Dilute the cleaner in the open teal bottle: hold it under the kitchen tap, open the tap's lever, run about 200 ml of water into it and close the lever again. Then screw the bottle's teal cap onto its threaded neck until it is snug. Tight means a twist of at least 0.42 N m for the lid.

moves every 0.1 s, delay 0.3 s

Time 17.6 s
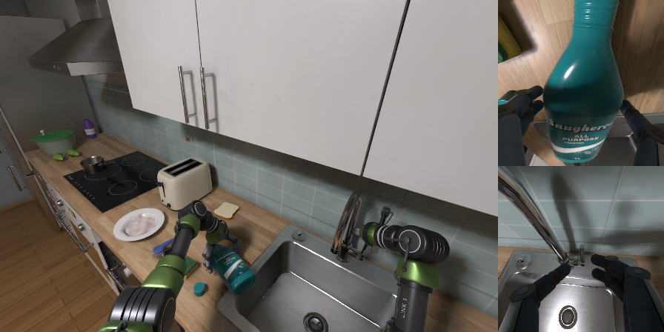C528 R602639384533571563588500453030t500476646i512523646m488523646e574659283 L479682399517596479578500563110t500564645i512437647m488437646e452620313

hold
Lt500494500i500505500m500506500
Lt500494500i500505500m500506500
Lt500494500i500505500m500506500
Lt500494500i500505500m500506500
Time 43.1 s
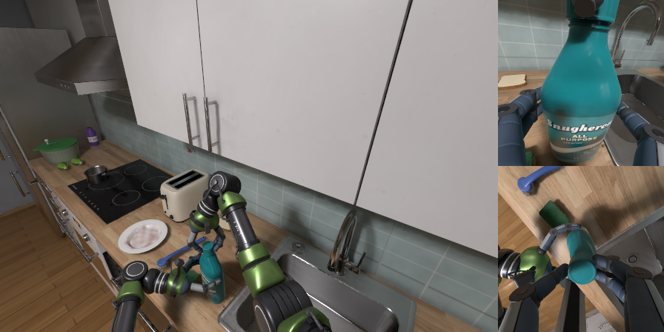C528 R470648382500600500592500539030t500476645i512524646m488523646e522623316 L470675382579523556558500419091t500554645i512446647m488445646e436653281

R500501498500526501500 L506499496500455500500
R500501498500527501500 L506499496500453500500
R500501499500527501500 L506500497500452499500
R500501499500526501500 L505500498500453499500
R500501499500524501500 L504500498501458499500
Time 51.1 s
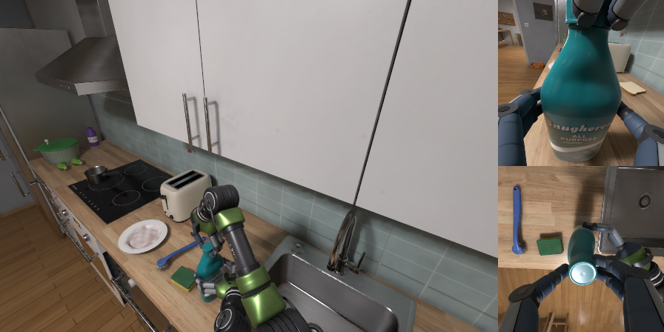C528 R470649383500600500587500450030t500477645i512524647m488524647e522635308 L471675383436523573575499566091t500554645i512446647m488445646e458666251

R500496498500498501500t500497500i500504500m500503500 L501499497500502500500t500503500i500497500m500497500
R500485498502498502500t500495500i500505500m500506500 L506500492500502500500t500506500i500495500m500495500
R501471497505497504500t500485500i500514500m500513500 L512501485500502500500t500513500i500488500m500488500
R505458492509497505500t500479501i500520500m500520500 L518501478500503500500t500513502i500488501m500489501
R509452486511496506500 L523501473500504500500t500509501i500490500m500491500
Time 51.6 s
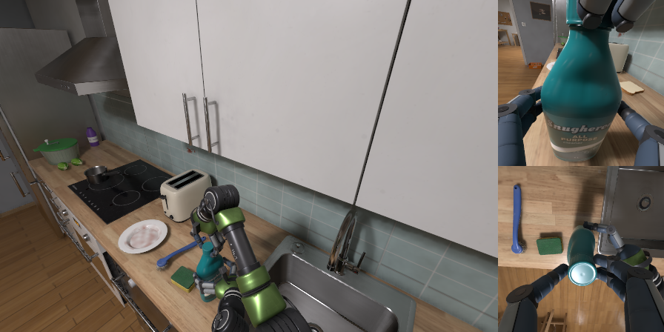C528 R470649383500600500588500452036t500474645i512526647m488526647e522634308 L471675383438523575577499564097t500557644i512444647m488443646e457666251

R513453480512496507500t500489500 L527502469500504500500t500505501i500494500m500495500
R513460479511496506500m500505499 L530502467500505500500
R510474484 L528502468500504500500i500499500
L524502472500504500500
L515501482
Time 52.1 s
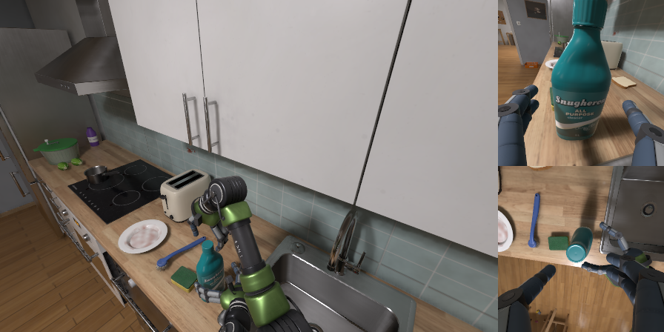C528 R472634380493599511589512457076t500453646i512546647m488546647e523636307 L478676375441523578580499561125t500572645i512429647m488430647e456667245

hold
hold
hold
hold
hold
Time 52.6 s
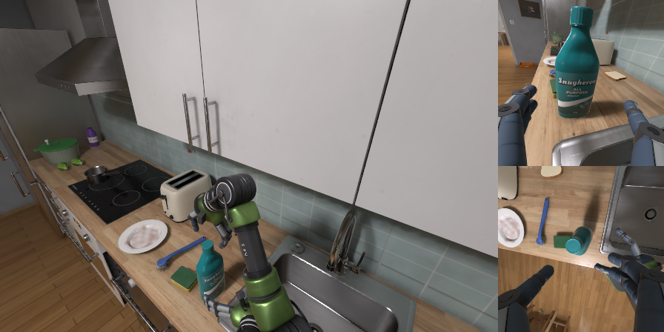C528 R474628377489598517590517460080t500451645i512547647m488548646e524637306 L486677366445523580582499557126t500573646i512428647m488428646e454668240

R500499498501500501500
R499499499
L500500499
R499499499500500500500
hold
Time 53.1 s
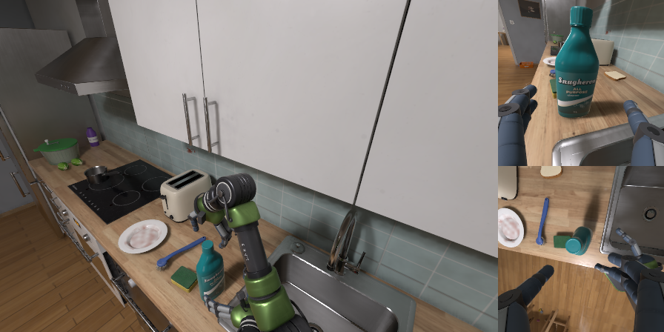C528 R474628377489598517590517460080t500451645i512547647m488548646e524637306 L486677366445523580582499557126t500573646i512428647m488428646e454668239

hold
hold
hold
hold
hold
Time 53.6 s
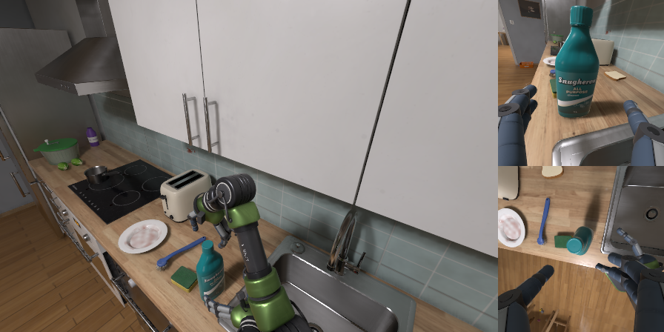C528 R474627377489598518590518460080t500451645i512547647m488548646e524637306 L486677366445523580582499557126t500573646i512428647m488428646e454668239

hold
hold
hold
hold
hold
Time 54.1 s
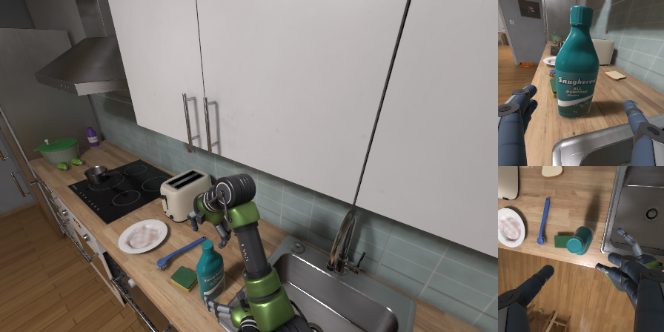C528 R474627377489598518590518460080t500451645i512547647m488548646e524637306 L486677366445523580582499557126t500573646i512428647m488428646e454668239

hold
hold
hold
hold
hold
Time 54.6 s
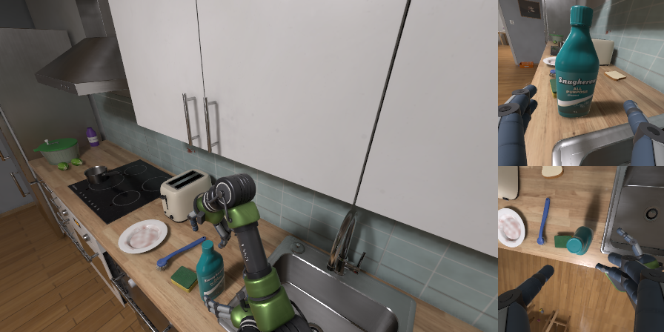C528 R474627377489598518590518460080t500451645i512547647m488548646e524637306 L486677366445523580582499557126t500573646i512428647m488428646e454668239

hold
hold
hold
hold
hold
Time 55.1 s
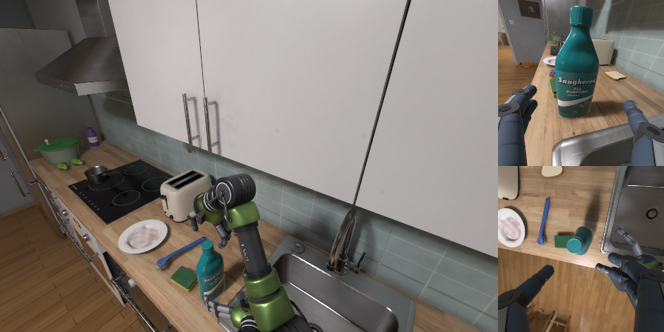C528 R474627377489598518590518460080t500451645i512547647m488548646e524637306 L486677366445523580582499557126t500573646i512428647m488428646e454668239

done
